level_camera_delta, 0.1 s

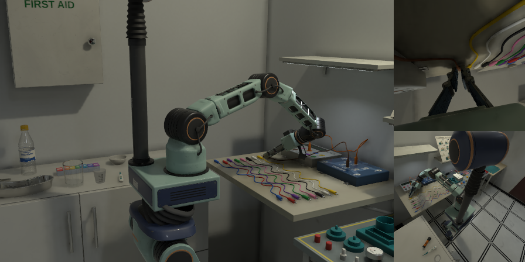R 329 533 1809, -58 57 58, -70 1 -71, 11. Base. Camera 555, 0 23 97, 100 0 0

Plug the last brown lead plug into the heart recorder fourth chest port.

R501499501500500499489
